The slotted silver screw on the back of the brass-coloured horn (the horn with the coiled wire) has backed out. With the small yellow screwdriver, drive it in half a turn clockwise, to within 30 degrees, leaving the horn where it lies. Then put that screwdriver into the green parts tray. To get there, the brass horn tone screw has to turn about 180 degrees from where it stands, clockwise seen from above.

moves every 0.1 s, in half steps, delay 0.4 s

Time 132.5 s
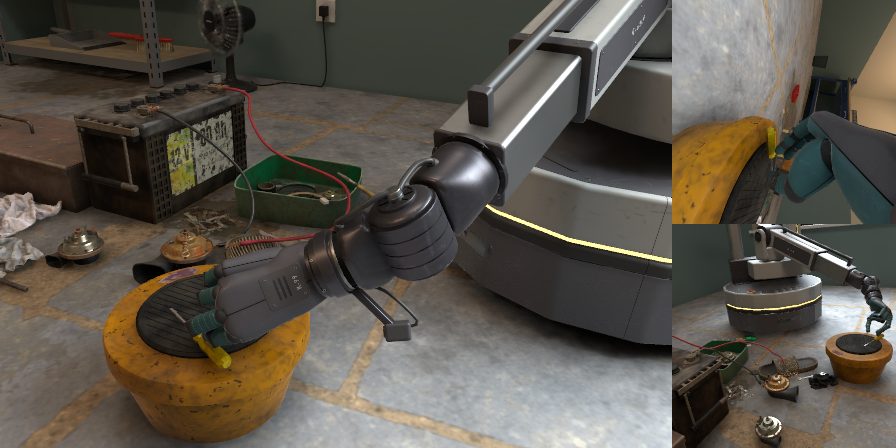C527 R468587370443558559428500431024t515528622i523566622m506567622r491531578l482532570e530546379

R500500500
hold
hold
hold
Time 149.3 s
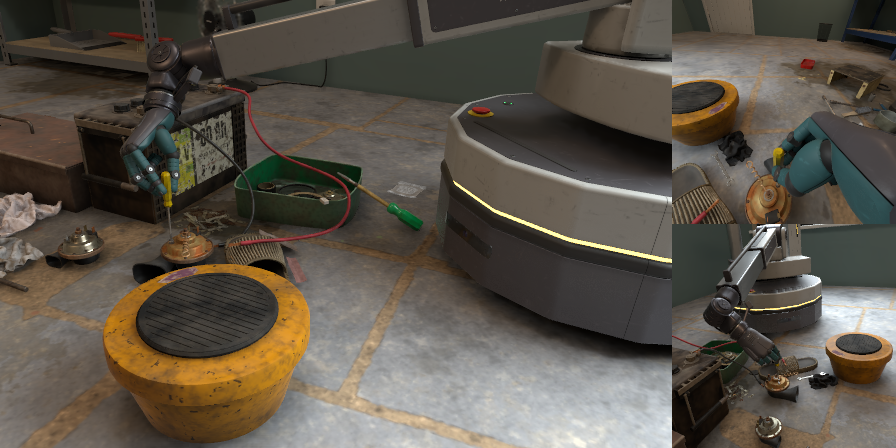C527 R428589462542584466428507431007t514536622i524558622m506558623r492529564l483531557e449540498

hold
Rt506519492
hold
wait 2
R500502500
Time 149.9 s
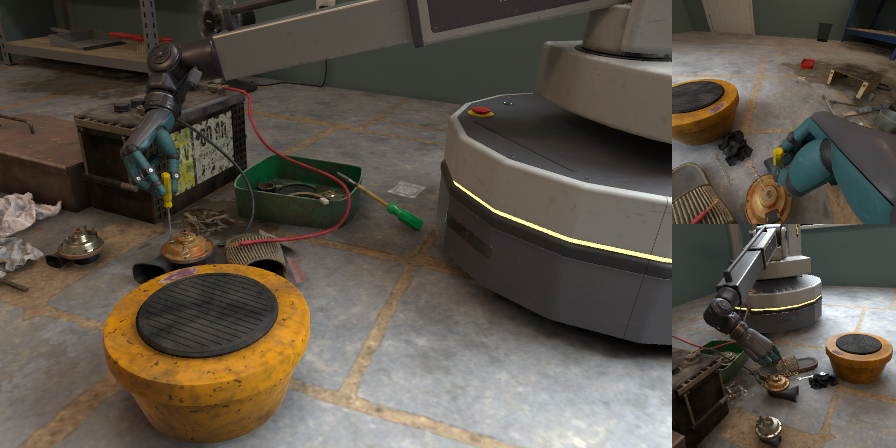C527 R428589462542584466428507431007t514536622i524558622m506558623r492529564l483531557e449541498

R500504500
hold
hold
R500502500503500501500
R502502499508500503500t504519492i497489497m499495498
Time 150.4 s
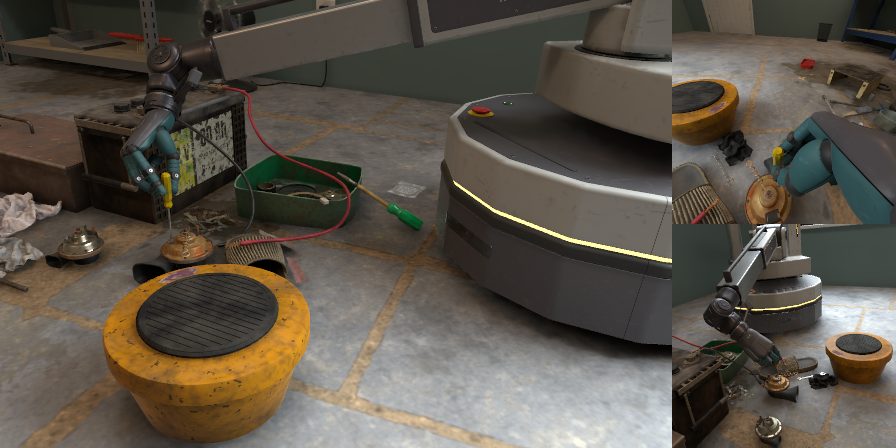C527 R428589462542584466428507431006t515536622i524558622m506557623r492529564l483531557e449541498

R501502497515500508500
R502502495522500511500
R501504493525500514500
R502504495528500515500
R502502495530500514500
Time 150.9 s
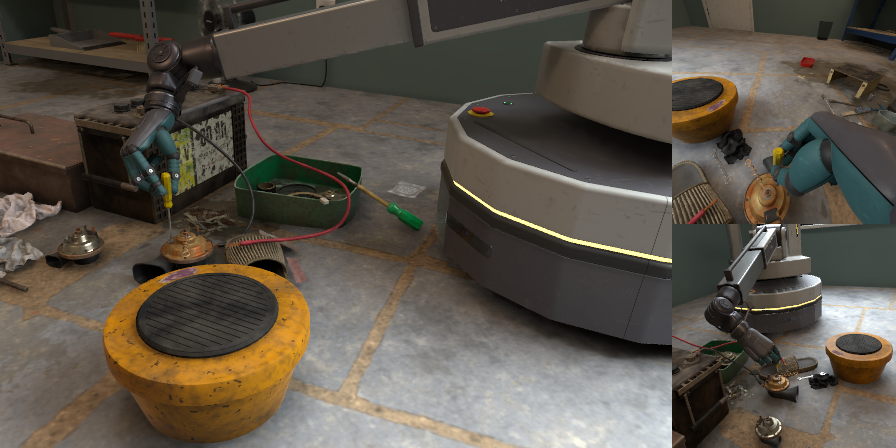C527 R428589463540586469428509431006t515536622i524558622m506557622r492529564l483531557e450540497

R502504495528500515500m501498499
R502504495528500515500
R502504495527500513500
R500504496524500512500
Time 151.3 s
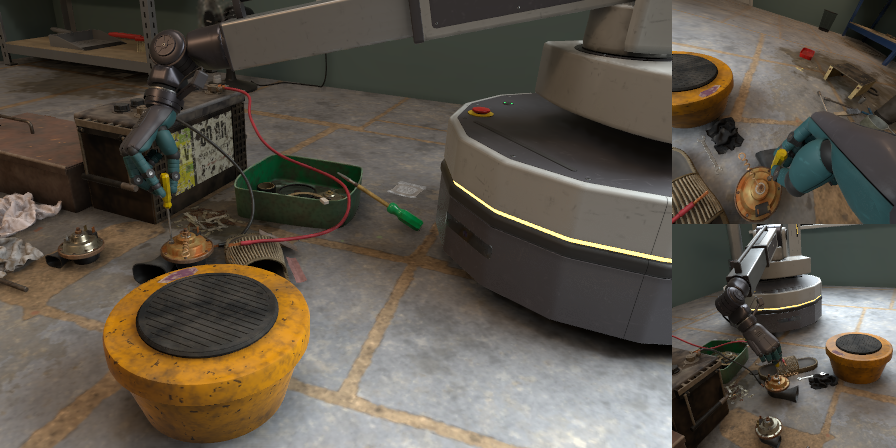C527 R428589462532593483427513433005t515536622i523558622m505555622r492529564l483531557e454535490

R501504497522500511500
R501504497515500508500t504519492m500499500
hold
hold
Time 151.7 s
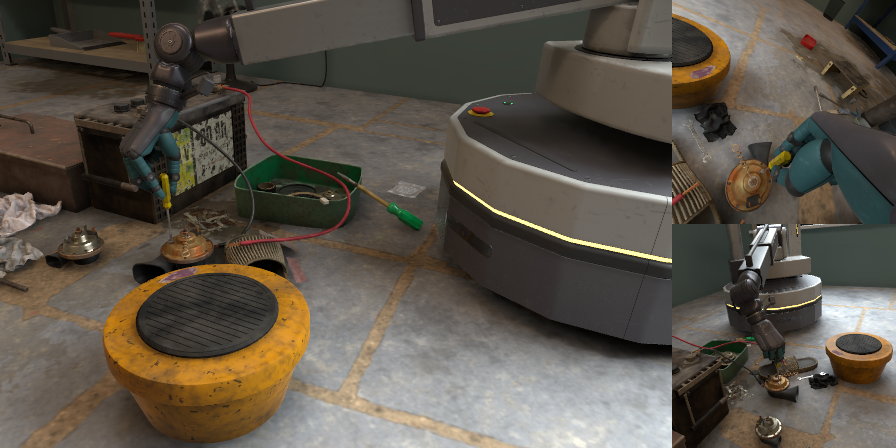C527 R428589461522598503425519436005t515536622i523558622m507555622r492529564l483531557e459531481

hold
R501506502t506528486i498484494m499494497
R501508502t507533482i497481493m499491496
R500510500t507534481i496480492
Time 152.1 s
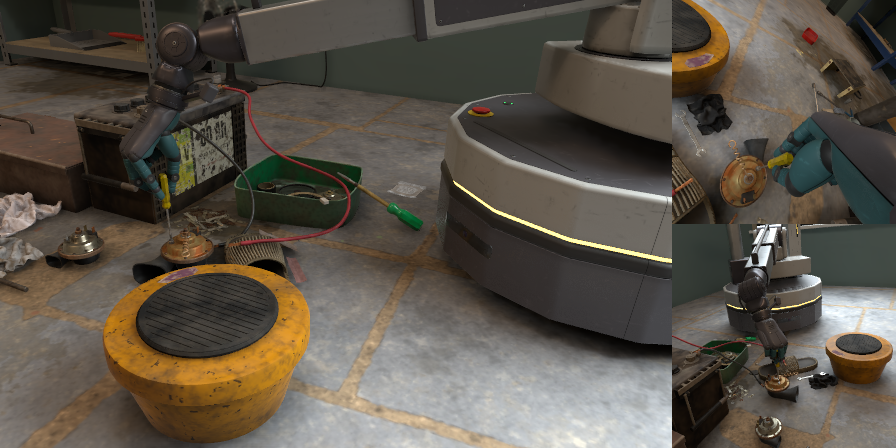C527 R428589461517598511424520438005t514536622i523558622m507555622r492529564l483531557e462530476

R500512500i494478491
Ri494476490m500498499
Rt507530484i493477491m499491495
hold
hold
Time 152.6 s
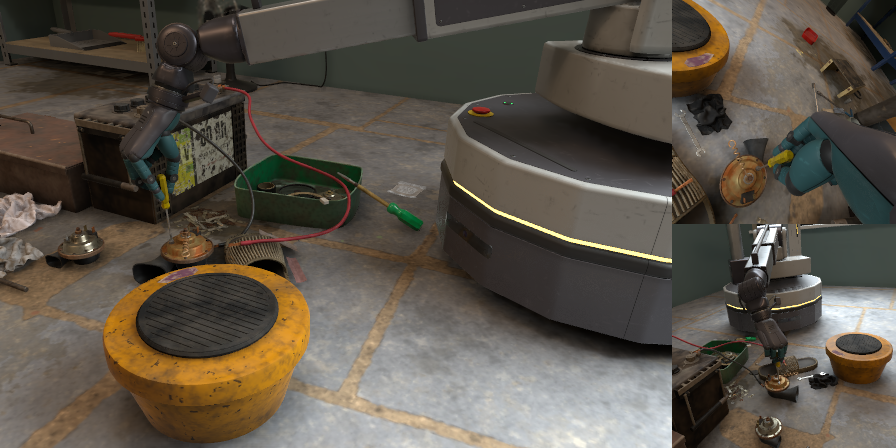C527 R428589461517598511424520438000t514540621i526559622m506550620r492529564l483531557e462530476

R501510502502498499500
R500502500503488501500t506531482i497474490m499496497
R502506499504478498500
R503508501504470498500t506530483i497475490m500495496
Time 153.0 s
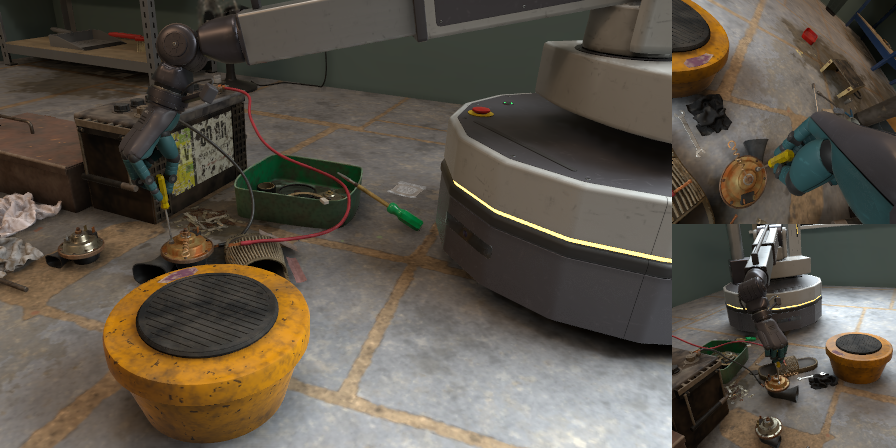C527 R428590461517598511424520438000t514540621i523561623m506548619r492529564l483531557e462530476

R503508501504468498500
R503510501504468498500
R501510502504468498500t509528485i494475490m501496498
R502510504502480499500
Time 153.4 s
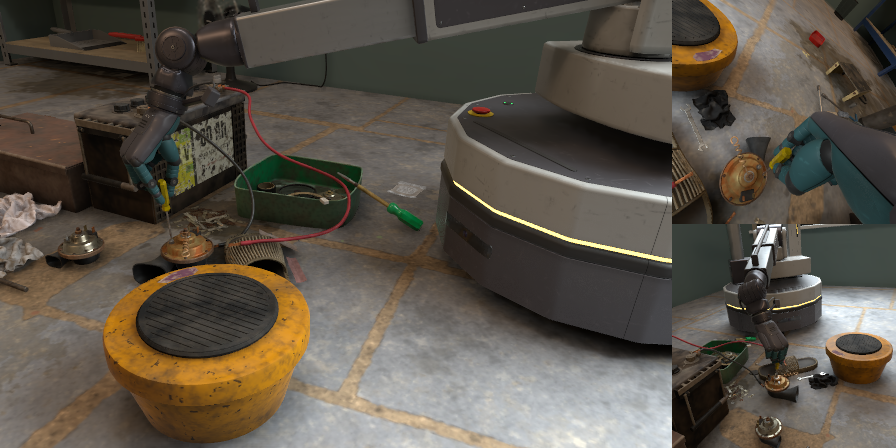C527 R428591461517598514430522432000t514541621i525560622m504546618r492529564l483531557e461531476

hold
hold
R499510503
hold
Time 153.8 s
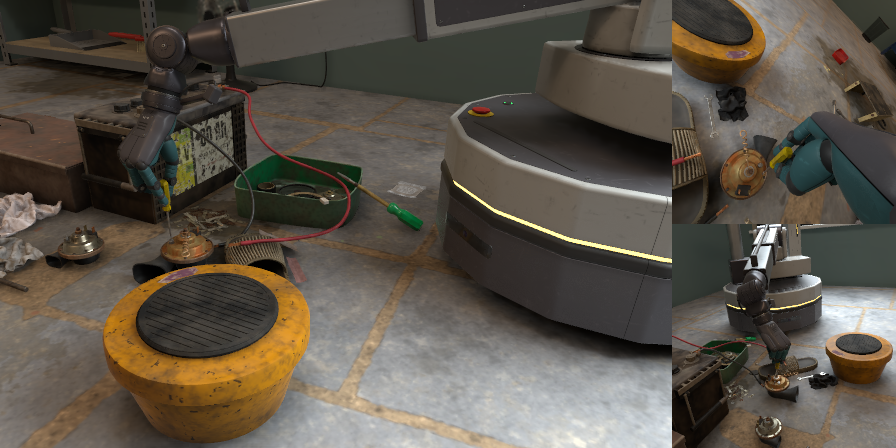C527 R428591461513597520448524418000t513541620i525560622m504545617r492529564l483531557e457531476

R501508502
R501504502
R501500502t510527485i493474489
R499494503
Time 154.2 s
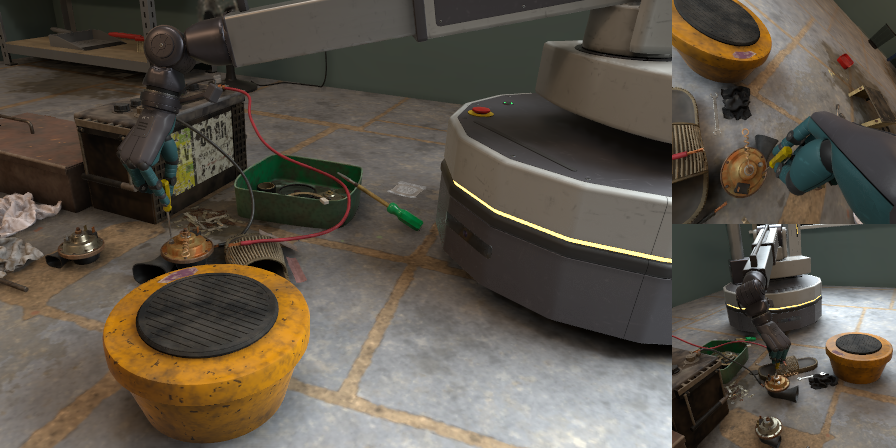C527 R428591462513597520450524417000t513541620i526560622m503546618r492529564l483531557e457531477

R500490500
R500488500t509520490i494477491m502499499l501500500
R500490500t509512496i495483495m502503502r500500498l500500499
R500492500t508511496i496484495m502503502
Ri498484495
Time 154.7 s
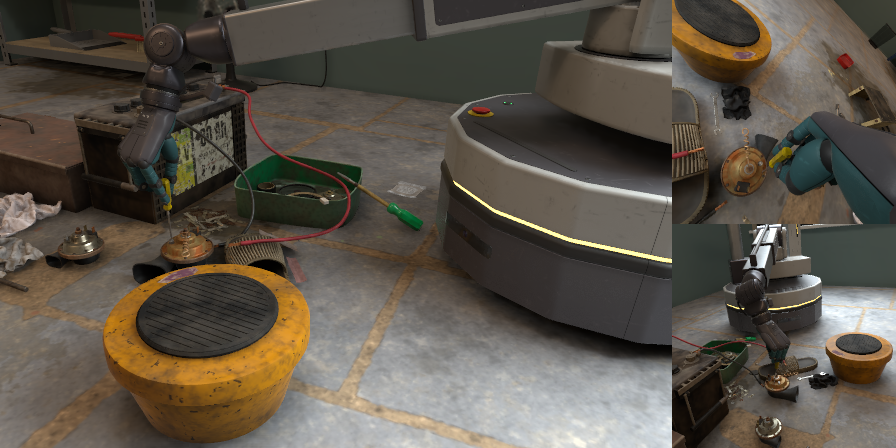C527 R428591462513597521450524417000t514541621i526560622m504545618r492529564l483531557e457530477

Rt506519492i497484495m500499500l501500501
Rt506522489i497483494m500497498
Rt506524489
Ri497482494r499500499
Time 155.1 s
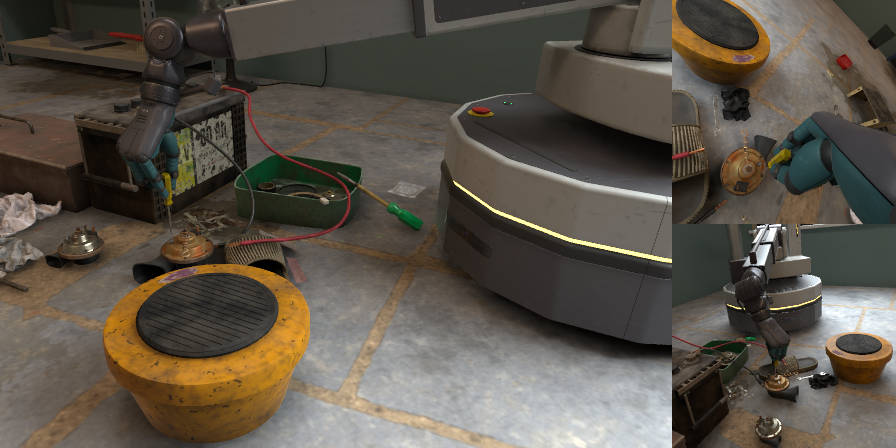C527 R428588462513597520450524417001t516538622i524560622m505547619r492529564l483531556e457528477

R498500501497504499500t505518492i496482494m500501500
R496498502494510497500t504512495i495484495m500503501
R496498502491514496500l500500501
R496500502489518497500t505512495m500502501
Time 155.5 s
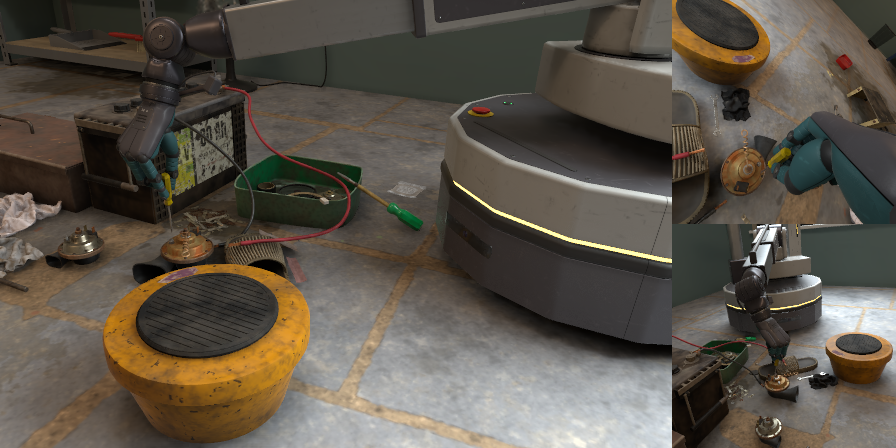C527 R428588462513597520450524417000t516539622i526561623m506546618r493529563l483531556e457528477

R496500505489520497500t505515494i497483495m500500501
R496500505489520497500t505518492i497482494m500499500
R497500504487518498500t505521490i496480493m500497498
R498500501487516498500t505522490
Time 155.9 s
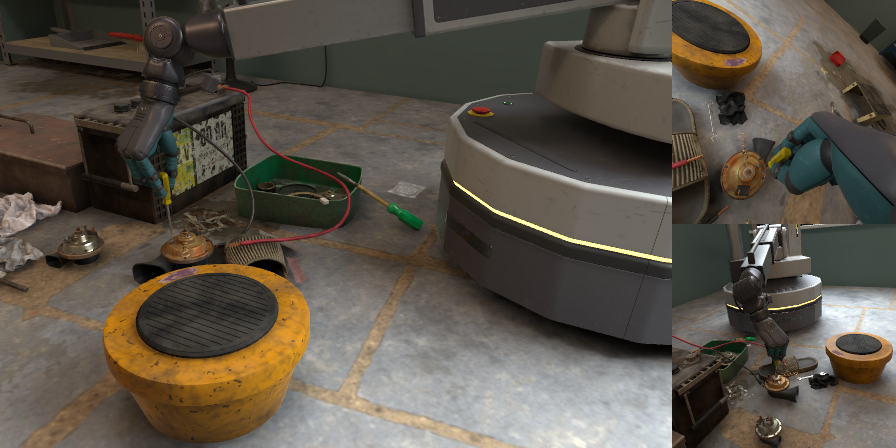C527 R428588462517598515444522420001t516539622i524561623m506548618r492529563l483531556e456528478

R498500501492514497500t505518492i497482494m500499500
R499500503495510498500t505521490i498480493
R499500503497506499500
Rm499499499
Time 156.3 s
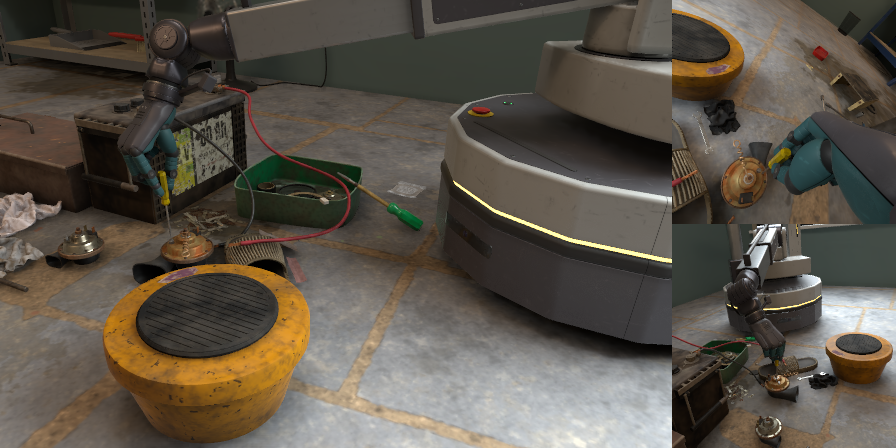C527 R427588462520598505435517426000t516539622i524561623m506547619r492529563l483531556e457530482

hold
hold
R501500497t504517493i497482494m500501500
R502500495t504512496i498485496m501503502
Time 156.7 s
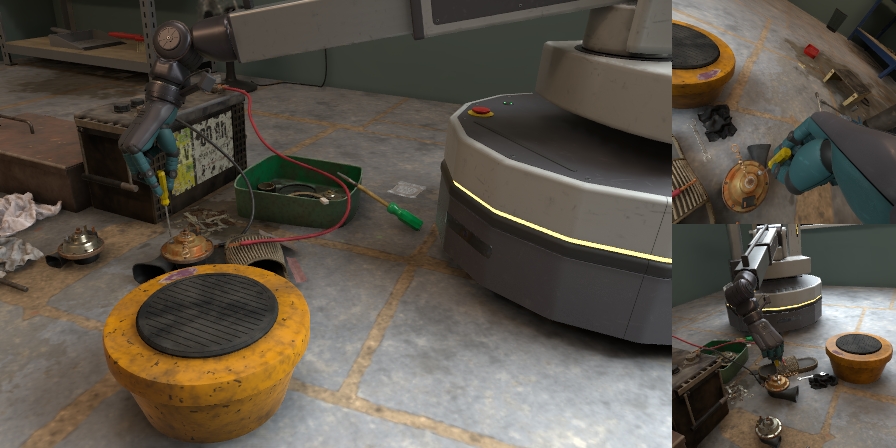C527 R427588462521598499429515431000t516539622i524561623m506546619r492529563l483531556e458530484

R502502495
R502504495
Rt504516494i497485496m500499500
Rt505520492i496484495m500498499
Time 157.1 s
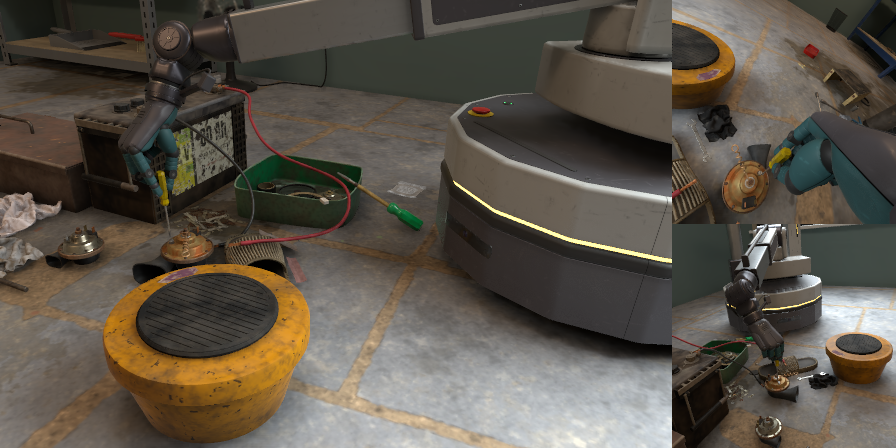C527 R427588462521598499429515431000t516539622i524561623m505546618r492529563l483531556e458530484

Rt505523489i496483494m500497498
Rt506523489
hold
R499500503t505521490
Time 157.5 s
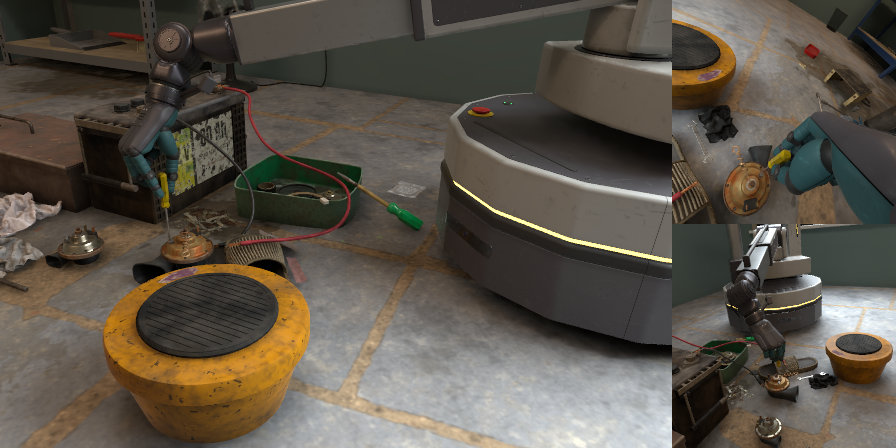C527 R428589461521598499429515431001t515538622i524559622m506547619r492529563l483531556e458531483

R500500504
hold
R501500502
hold
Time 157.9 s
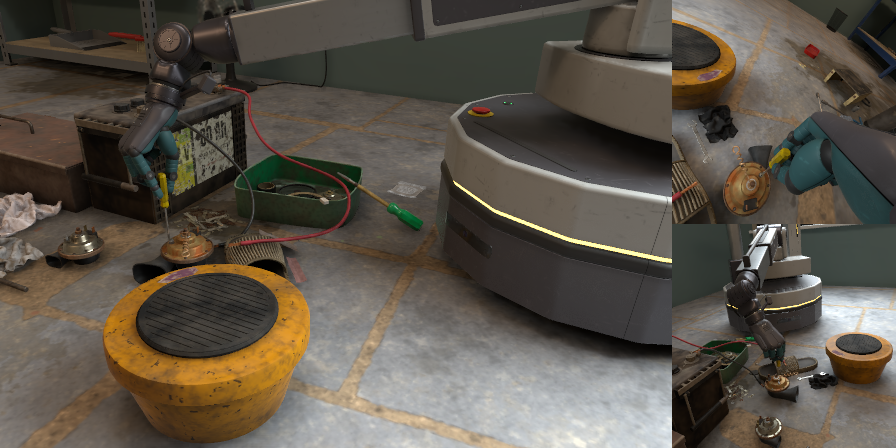C527 R428588461521598499429515431000t516539622i524561623m506546618r492529563l483531556e458531483

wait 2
Rt504518493i497484495m499500501
Rt504515494i498485495m500502501
Rt504514495i498485496
Rt504512496m500502501
Rt504511496m500502501
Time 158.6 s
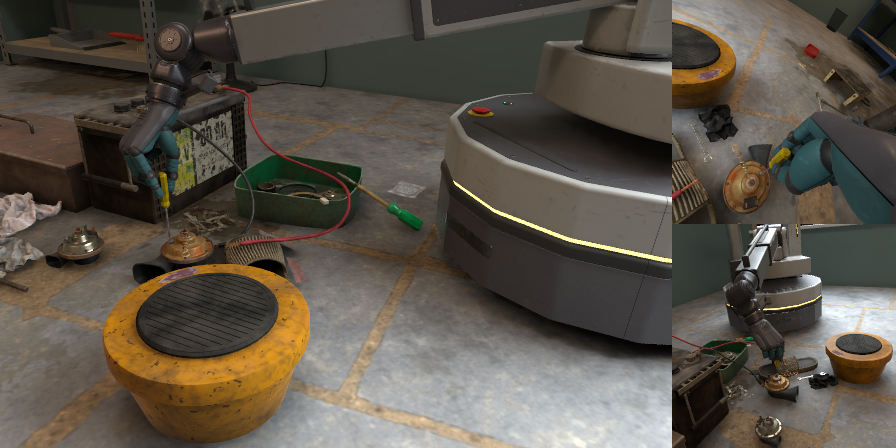C527 R428589462521598499429515431000t516539622i524561623m506546618r492529563l483531556e458531483

Ri496487496
Ri497488497
Ri497489497
Rm500502501
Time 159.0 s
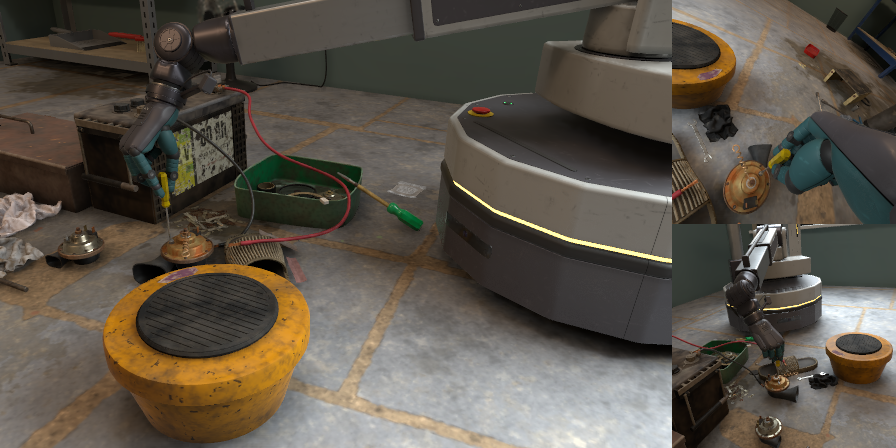C527 R428588462521598499429515431001t515538622i525559622m506548619r492529563l483531556e458531483

R501500502
R502500504
hold
R501500502
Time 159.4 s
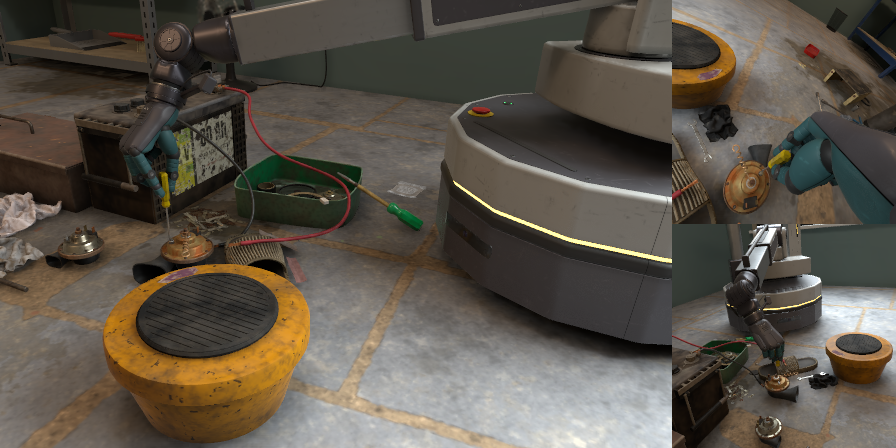C527 R428588462521598499429515431001t515538623i525559622m506548619r492529563l483531556e458531483

hold
hold
hold
R498500501499504498500
R499500503499512498500
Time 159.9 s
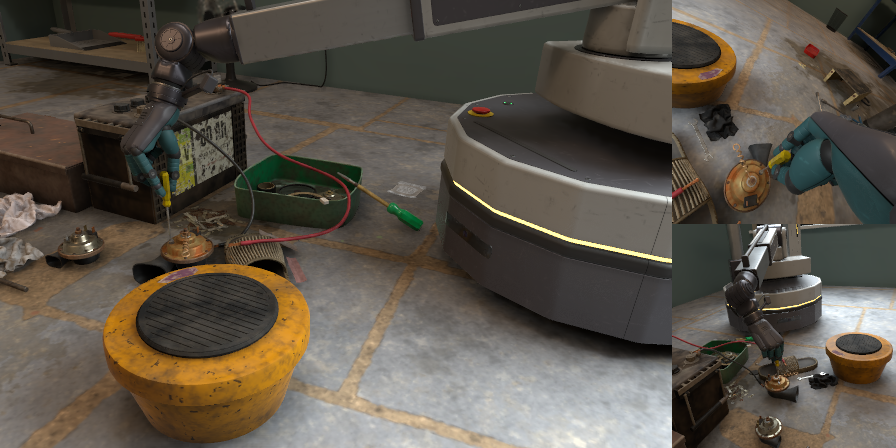C527 R428588462521598499429515431001t515538623i524559622m505548619r492529563l483531556e459531484

R501500502500520500500
R501500502501522502500
R501500502500516500500
R500502500500508500500
R500504500
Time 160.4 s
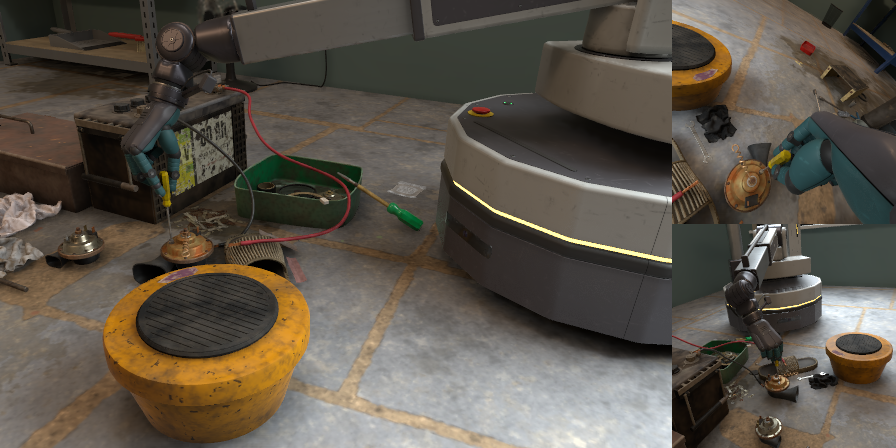C527 R428588463522597497425515435001t515538623i524559622m505548619r492529563l483531556e459531484

hold
R500502500
R500504500t503511496
hold
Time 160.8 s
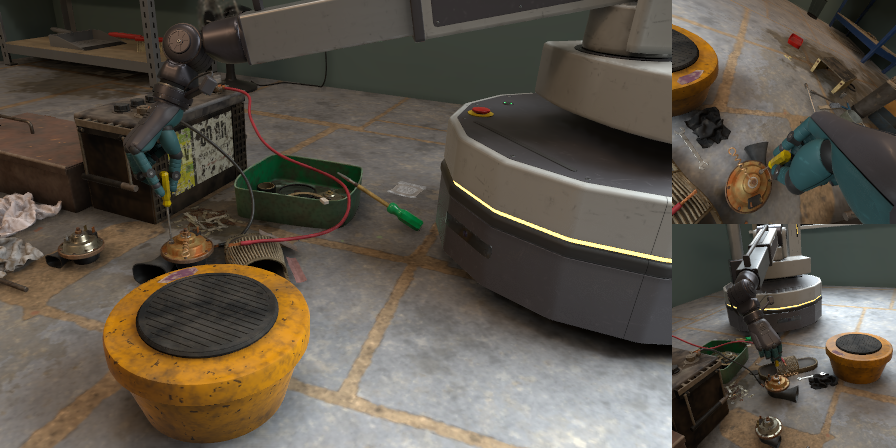C527 R428589463521598495419515443001t515538623i524559622m505548619r492529563l483531556e462531483

R500500500t504512495m500501500
Rt504513495
Ri497488496
hold
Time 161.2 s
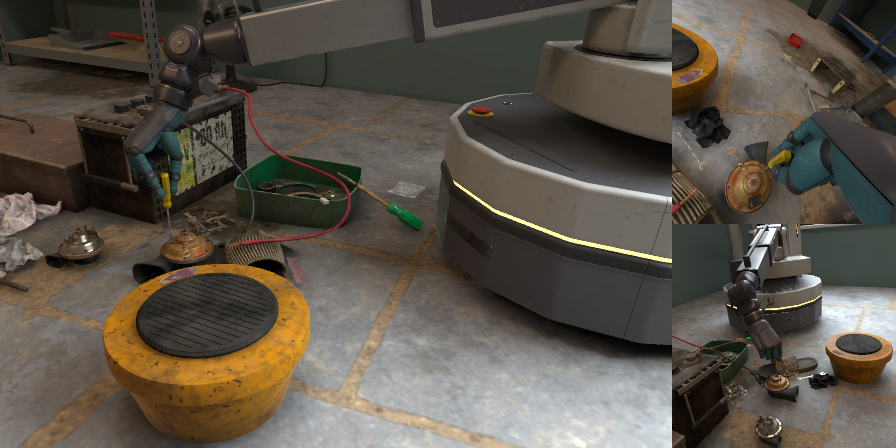C527 R428589463521598495419515443001t515537622i524559622m505548619r492529563l483531556e462531483

hold
hold
Rt504511496i498488497
R500502500500508500500
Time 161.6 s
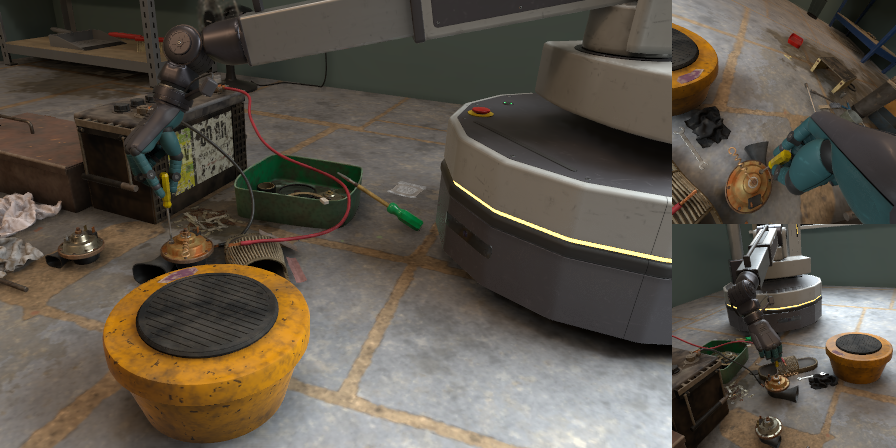C527 R428589463521598495419515443001t515538622i524560622m505548619r492529563l483531556e462531483

R501504502500520500500
R503504501500526500500
R503506501500526500500t504513495i498488496
R503506501500526500500t504515494i497487496m500499500
R501504502500526500500t504516494i497486496
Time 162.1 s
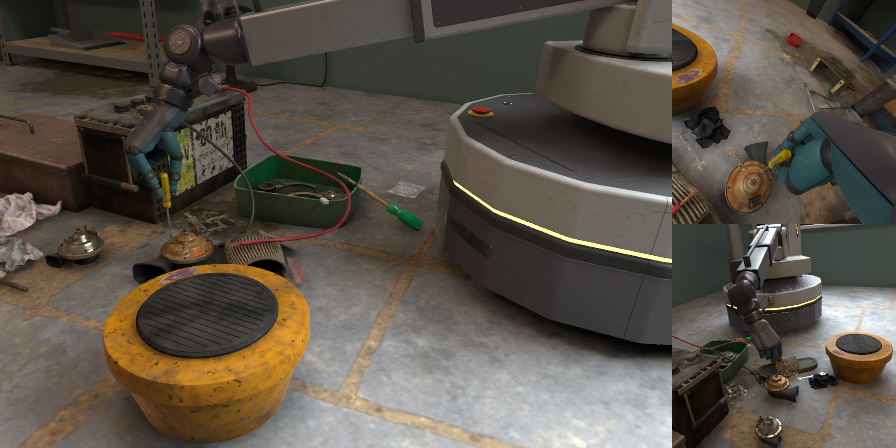C527 R428589463521598495419515444001t515538622i524560622m505548619r492529563l483531556e463531483

R500504500500518500500
Rm500498499
Rt506516494
hold
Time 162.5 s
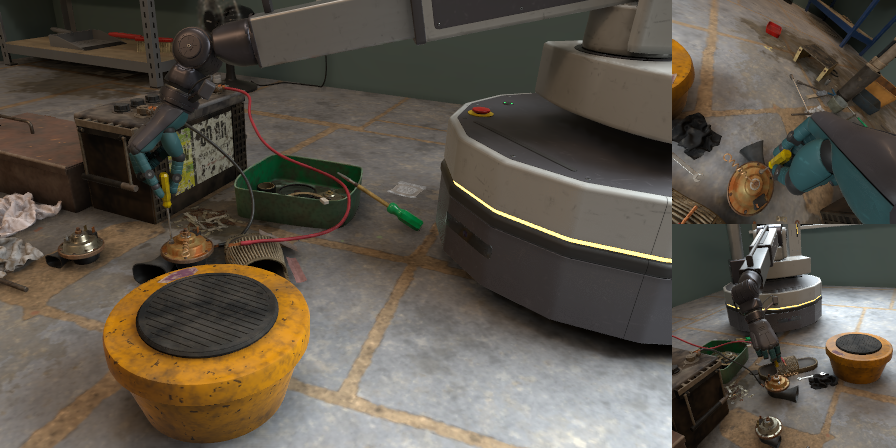C527 R428589463520598490409514462001t514538622i525560622m505548619r492529563l483531556e467532481

hold
R501504497
R500504496
R500504496
hold
Rt507516493
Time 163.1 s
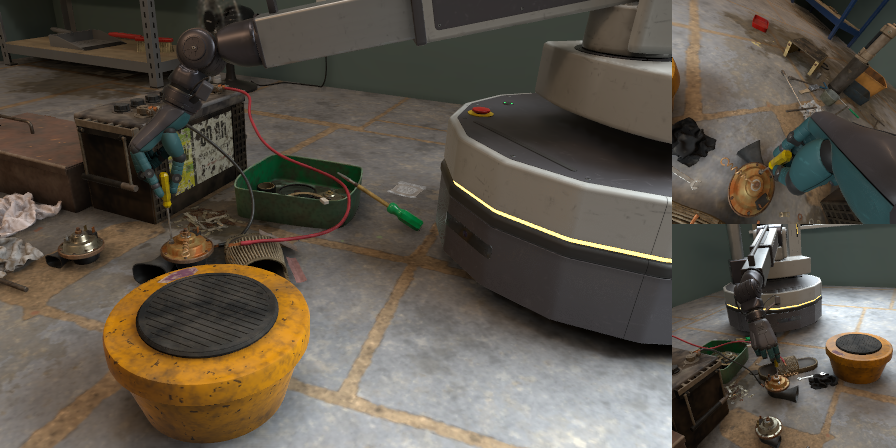C527 R428589463519598489406514469000t513538622i524559622m505548619r492529563l483531556e468532480

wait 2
R502504499500504500500
R502506499500512500500
R502506499500520500500
R500506500500524500500
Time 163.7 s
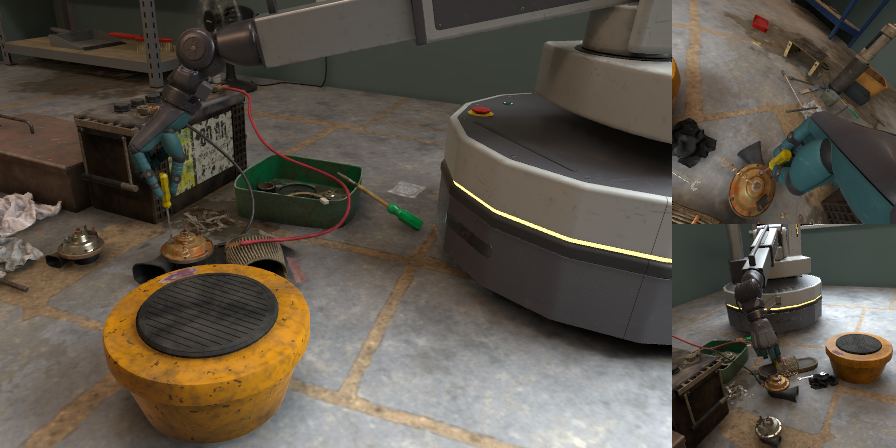C527 R428589463519598489406514469000t513538622i524559622m505548619r492529563l483531556e468532480

R501506502500520500500t508516494i497486495m500500501
R503506501502512499500
R502506499
hold
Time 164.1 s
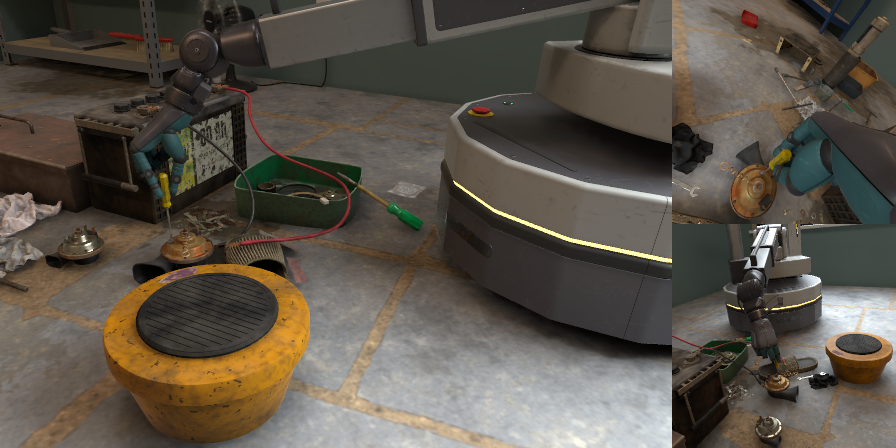C527 R428589462518598487404514476000t513538622i524559622m505547619r492529563l483531556e470532479

hold
R500506500500500500500
R500506500500506500500
R502508499500514500500
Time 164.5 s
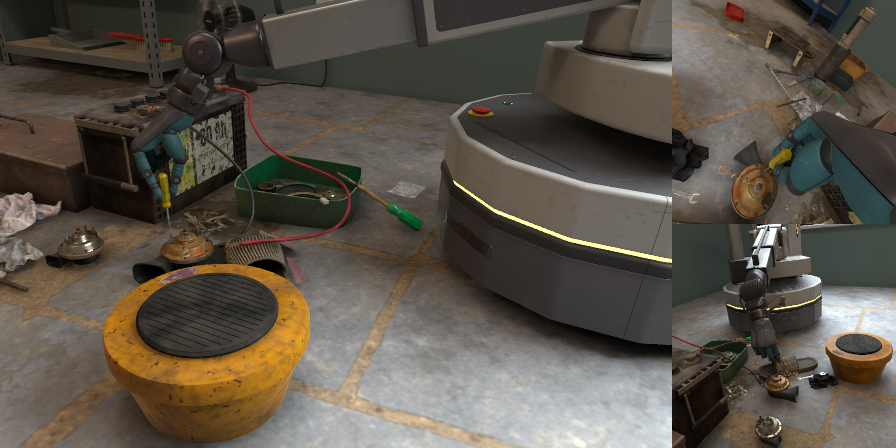C527 R428590462516598486402514486000t513539621i525559622m506548620r492529563l483531556e471532477

R502508499500518500500
R502508499500518500500t510515494m500499499
R502508499500512500500
hold
hold
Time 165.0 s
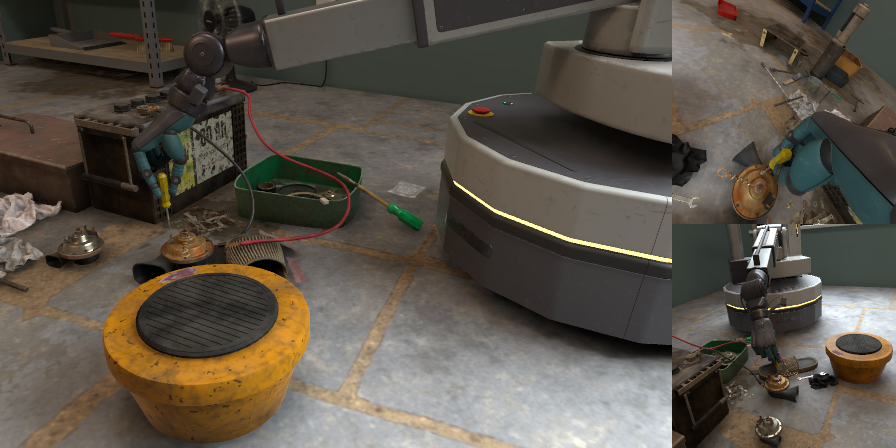C527 R428590462515598485401514492000t513539621i526559622m506548620r492529563l483531556e472532476

R500508500502502499500
R502508499501510497500
R502508499499518498500
R503508501500522500500
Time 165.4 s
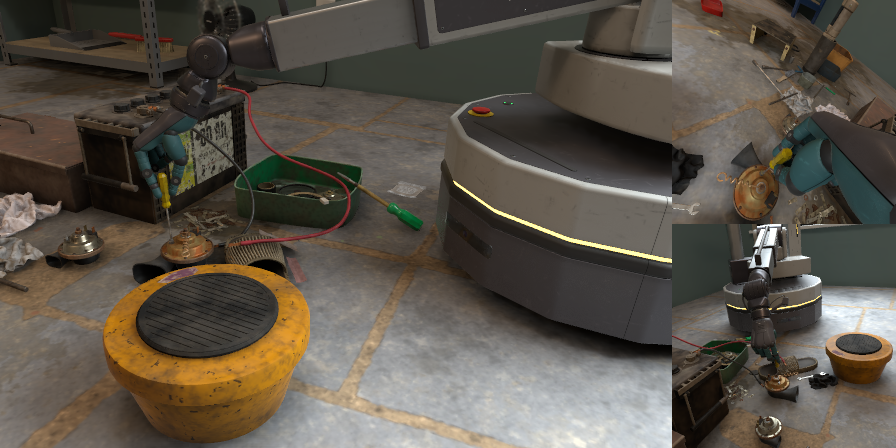C527 R428590462514598483401514499000t513539621i526559622m506548619r492529563l483531556e473532475

R502508499500524500500
R502508499502516499500
R502508499
hold
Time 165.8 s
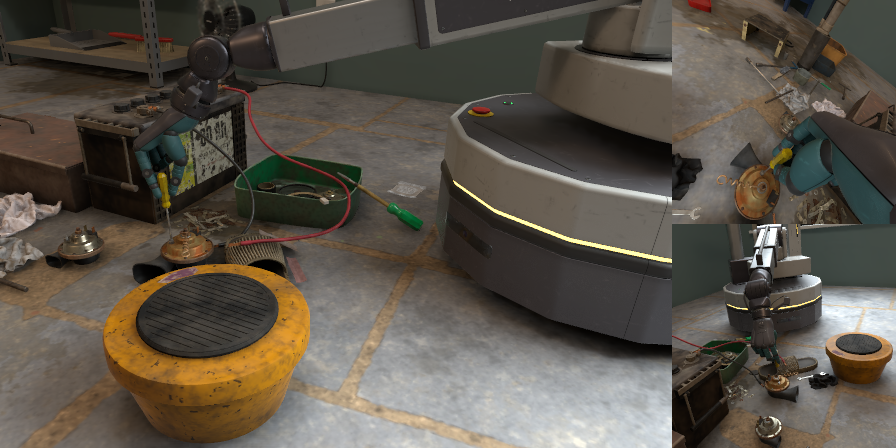C527 R429590462513598482401514507000t513539621i526559622m506548619r492529563l483531556e474532474

R501510497
hold
hold
R502510499499502498500
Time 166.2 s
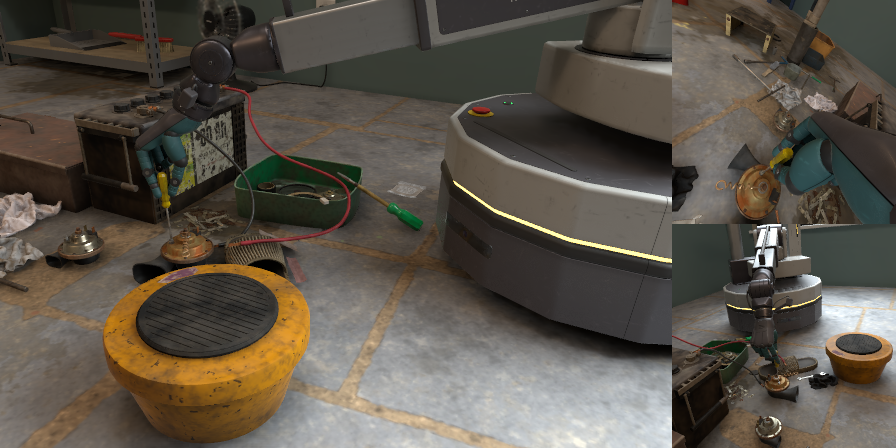C527 R429590463511598482402514516000t514539621i526558622m505548619r492529563l483531556e475532472

R502510499499508498500
R502510499499514498500
R502510499500518500500
R504510498502518499500
R504510498501514497500t503517493i496490497
hold
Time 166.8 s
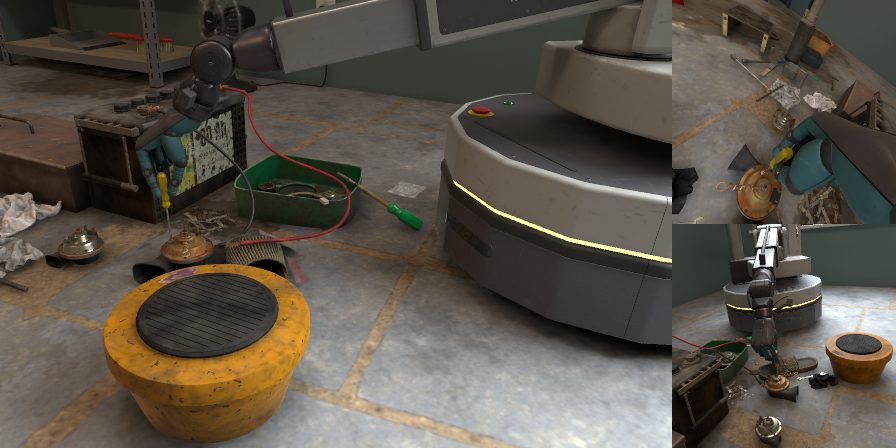C527 R429590463510598481403514520000t514539621i526558622m505548619r492529563l483531556e475532471

hold
hold
hold
R500506500t504521489i496486495m500495497l501500502
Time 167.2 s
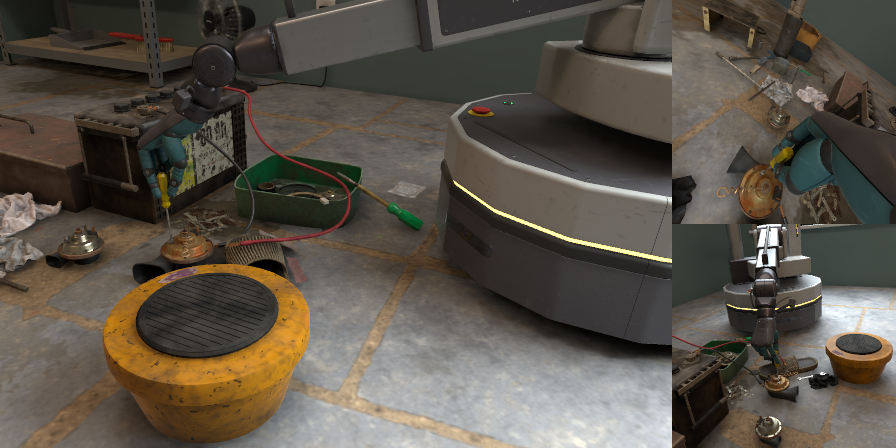C527 R429590462508598480406514530000t513540621i527559622m505549619r492529563l483531556e476532469

Rt505529484i495482493m499491495
Rt505529483l501500501
Rt505528484i494481493
R500506500t504529483
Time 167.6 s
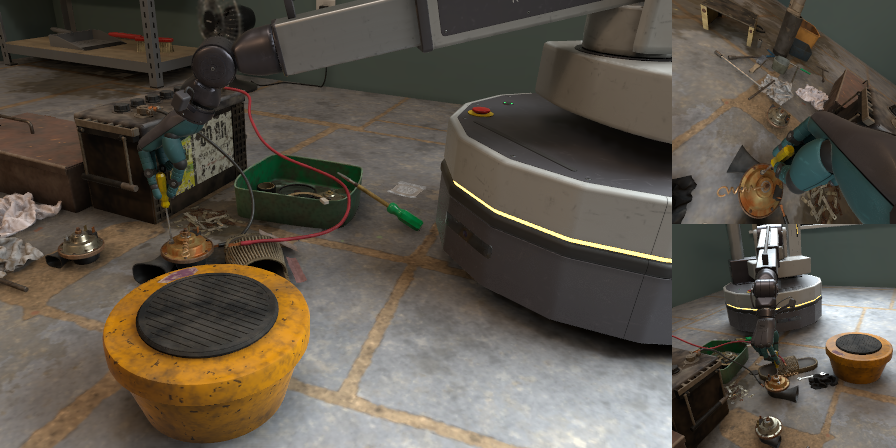C527 R429590462509598480406514530000t514542621i525559622m505549619r492529563l483531556e476532469

R500506500
hold
Ri496477492m498494497
hold
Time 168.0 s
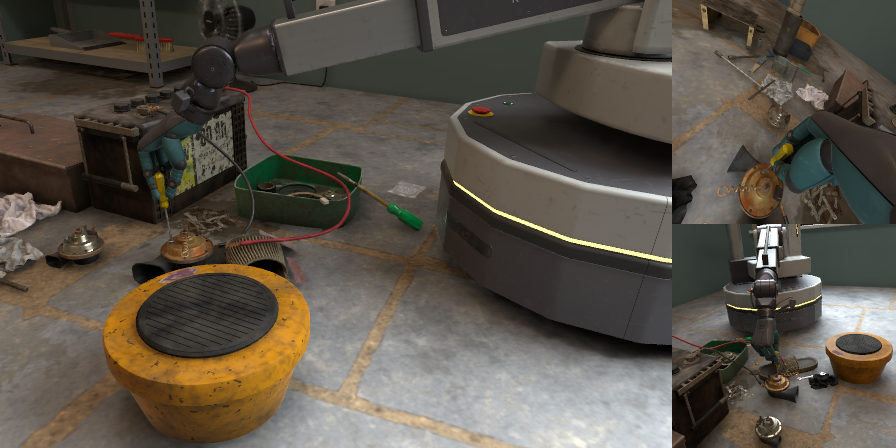C527 R429590462509598480406515530000t516543620i526561623m507547618r492529564l483531556e476532469

hold
Rt504531482i490481493m498491495
Rt504530484m498491496
R500498500t504524489i492485495m499494498l501500500
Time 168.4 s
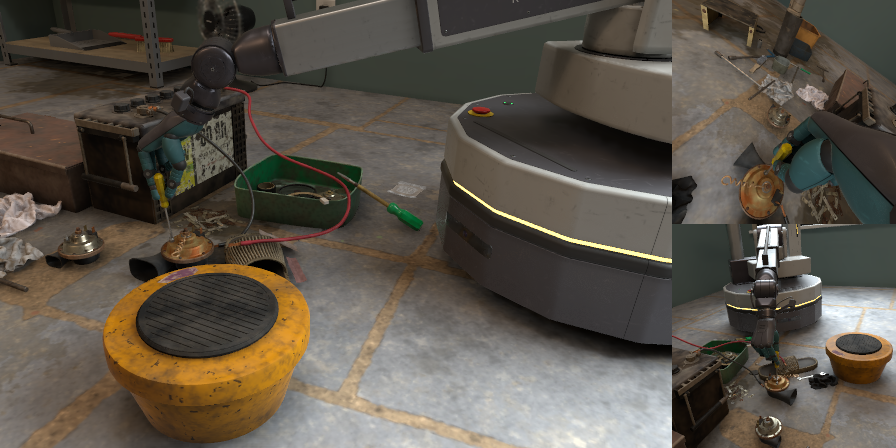C527 R429591462509598480406515530000t516542621i528560622m507546618r492529564l483531556e476532469

R500490500499502498500m500497499
R501486502498506496500t503525487i497479493m500498499
R500490504497510490500t502526487i494482494
R499494507495512487500
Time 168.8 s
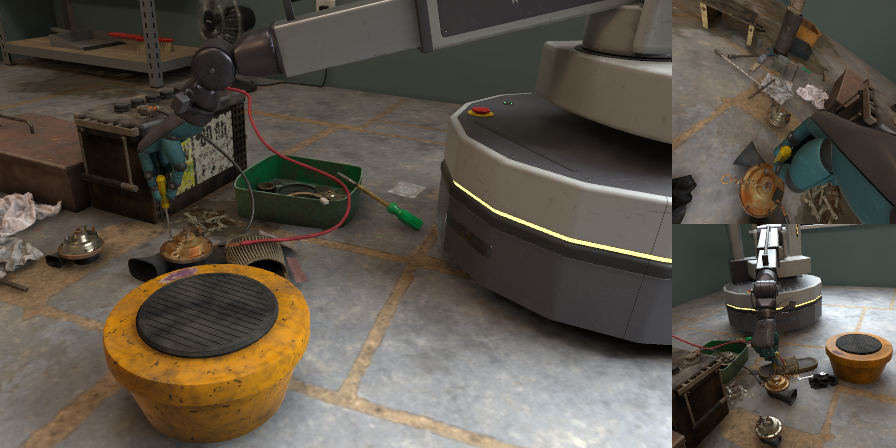C527 R429591462509598480406515530000t515542621i523562623m505544618r492529564l483531556e476533469

R499498507494514485500
R500500504495514487500
R500502504496510488500
R499502503498506492500
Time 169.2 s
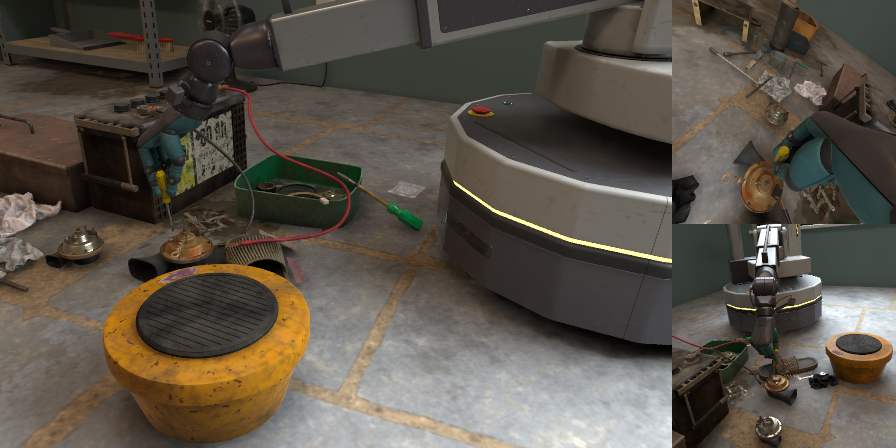C527 R429589463512597478408520535000t516542622i525562623m506544619r492529564l483531556e475530469

hold
hold
R500494500
R500488500t501523489i497482495m499499500l501500501
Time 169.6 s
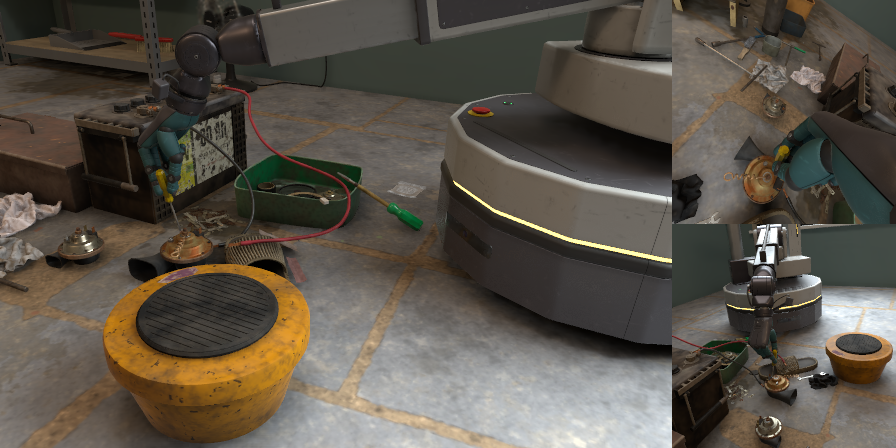C527 R429589464519594473414529542000t516542622i525562623m506544619r492529564l483531556e470529470

R500486500t500521490i497483495m499500500
R500488500t500519491i497485495m500501500
Rt501518492i496487497m500499500
R500498500t502517492m500499500
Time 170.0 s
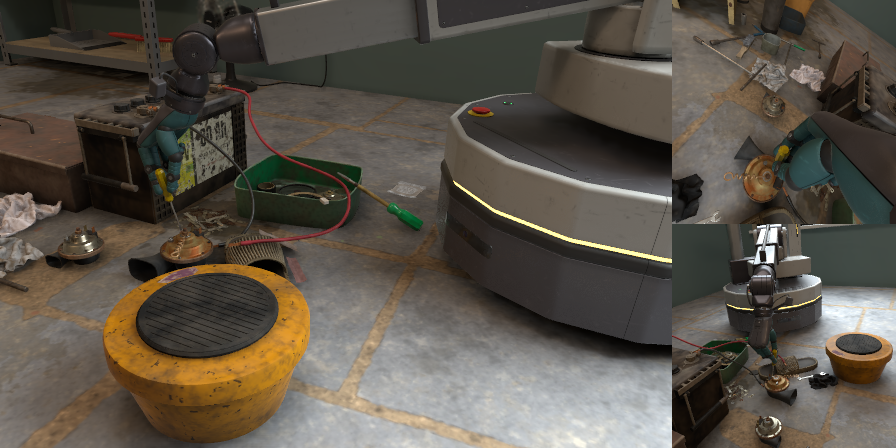C527 R429588464520594473414530542000t516542622i525562623m506544619r492529564l483531556e469528470

Rm500500501
Rt501517493i496488497
Rt501516493i496489497
R498504501496494502500
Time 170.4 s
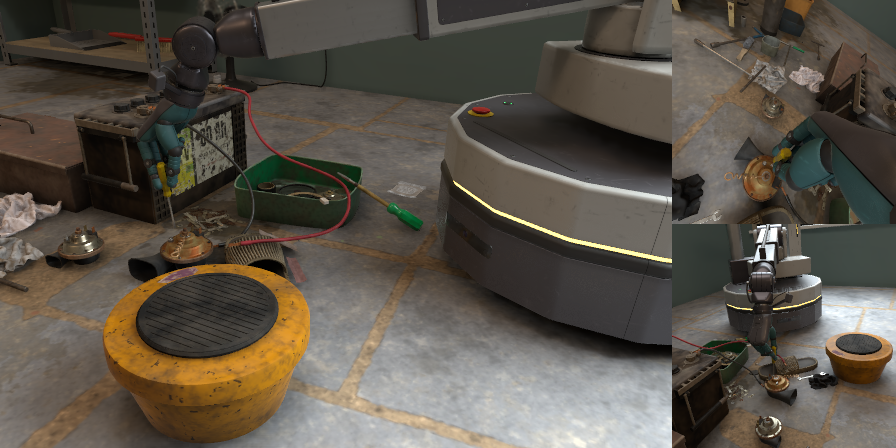C527 R429586464520594473414530542000t515542622i527560622m505545619r492529564l483531556e470526470

R498506501495486503500
R498506501495484503500
R498506501495484503500
R498508501495482503500
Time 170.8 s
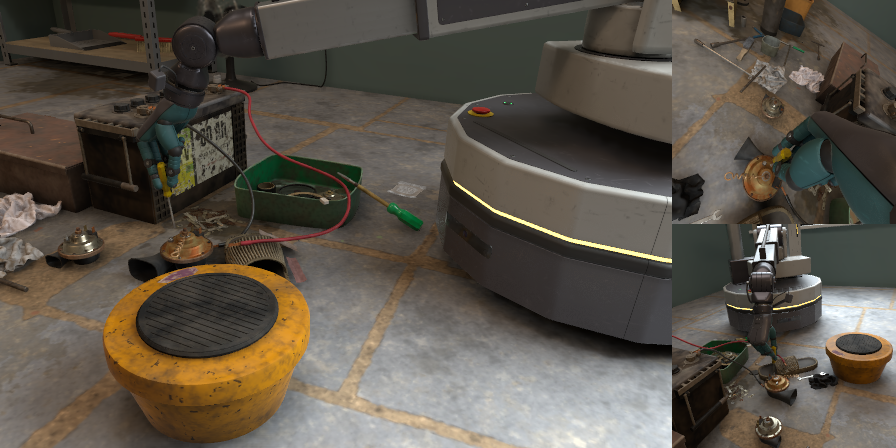C527 R429586464520594473414530542000t515541622i526560622m505545620r492529564l483531556e470526470

R498508501495482503500
R498508501495484503500
R498506501495484503500
R499506498495486503500
